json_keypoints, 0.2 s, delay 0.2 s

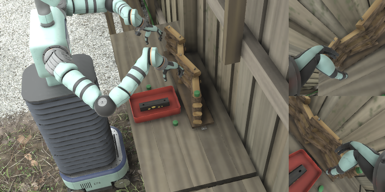R 540 -313 215, 1 0 -100, 99 15 1, 58, tips 12 4 105, 20 75 106, 5 75 106. L 517 -6 211, 1 1 -100, -99 -16 -1, 58, tips 12 -4 104, 20 -75 106, 6 -74 105. Base. Camera 284 -1520 1372, 6 70 -72, 97 -20 -11
{"right": {"points": [538.2, -313.5, 334.6, 501.0, -319.2, 214.1, 578.4, -307.6, 215.1], "thumb": [12.4, 4.0, 104.7], "index": [20.5, 74.8, 105.8], "middle": [5.4, 74.9, 105.6]}, "left": {"points": [516.1, -6.2, 330.8, 478.5, -11.9, 210.5, 555.8, 0.9, 211.2], "thumb": [12.4, -3.6, 104.5], "index": [20.3, -74.8, 105.6], "middle": [5.6, -74.4, 105.3]}, "base": [0.0, 0.0, 0.000]}

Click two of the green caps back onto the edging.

{"right": {"points": [519.4, -378.5, 258.8, 480.8, -380.7, 138.7, 558.7, -376.1, 138.9], "thumb": [12.4, 3.9, 104.7], "index": [20.5, 75.0, 105.8], "middle": [5.3, 75.0, 105.6]}, "left": {"points": [451.2, -22.9, 256.4, 412.6, -25.1, 136.2, 491.1, -19.9, 136.6], "thumb": [12.4, -4.0, 104.4], "index": [20.3, -75.0, 105.6], "middle": [5.5, -74.3, 105.3]}, "base": [0.1, 0.1, 0.000]}
